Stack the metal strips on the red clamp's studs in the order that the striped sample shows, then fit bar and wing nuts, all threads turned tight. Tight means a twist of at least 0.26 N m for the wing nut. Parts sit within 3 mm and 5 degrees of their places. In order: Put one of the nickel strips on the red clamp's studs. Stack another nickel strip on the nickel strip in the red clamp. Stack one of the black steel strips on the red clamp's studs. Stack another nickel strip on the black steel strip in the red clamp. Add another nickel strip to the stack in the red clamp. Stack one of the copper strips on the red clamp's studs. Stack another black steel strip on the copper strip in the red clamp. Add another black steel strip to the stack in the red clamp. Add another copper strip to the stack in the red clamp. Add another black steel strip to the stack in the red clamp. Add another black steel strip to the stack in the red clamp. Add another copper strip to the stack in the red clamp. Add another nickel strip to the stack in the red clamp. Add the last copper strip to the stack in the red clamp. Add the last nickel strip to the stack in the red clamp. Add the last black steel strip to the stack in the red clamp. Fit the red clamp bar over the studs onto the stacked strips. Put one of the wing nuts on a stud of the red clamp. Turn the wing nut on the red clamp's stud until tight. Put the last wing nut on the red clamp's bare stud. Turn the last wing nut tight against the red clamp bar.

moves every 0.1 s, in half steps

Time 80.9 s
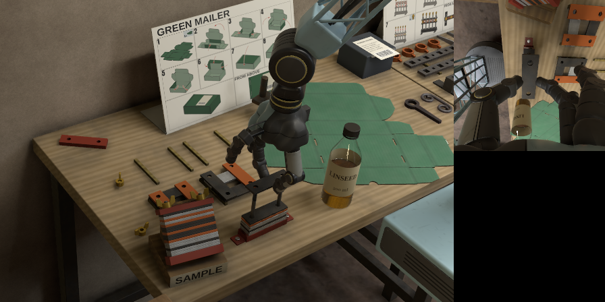C536 R544718529498600503440497580023t500475675i530595676m500522678r470599675e617558513

R502506499
R502510499499502503500
R500514500
R500530500
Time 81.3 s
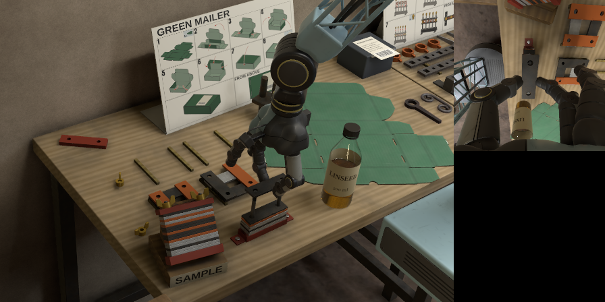C536 R545721529497600502441497580023t500475675i530595676m500522678r470599675e616559513

R500546500
R500560500
R500562500
R500550500
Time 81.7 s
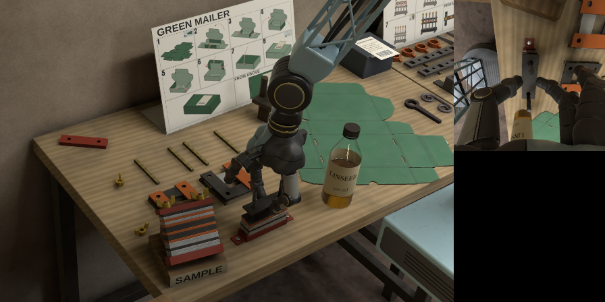C536 R545733529497600502440497580023t500475675i530595676m500522678r470599675e606563516

R500534500t500521492m500467485
R502516499t500507498m500488496
R502506499t500499500m500500501
Rm500501500
